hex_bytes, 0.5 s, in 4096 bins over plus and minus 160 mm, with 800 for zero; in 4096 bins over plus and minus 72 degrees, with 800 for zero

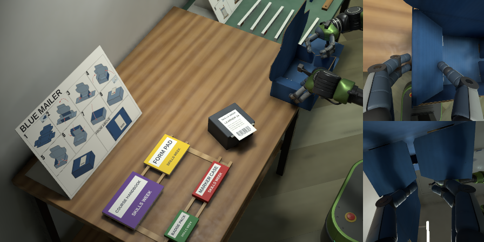R 507 1362 1497, -50 11 -86, 85 -14 -51, 31, tips 0 -22 145, 12 29 147, -12 24 146. L 421 1385 1316, -34 85 39, 56 -15 81, 54, tips 0 38 146, 12 -34 147, -12 -34 146. Base. Camera 1444, 0 76 65, 100 0 0

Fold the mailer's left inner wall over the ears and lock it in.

800800800800800800BB680080080080080080080080080079A79288D8337FD804A1880080080080085780180083E801800800800
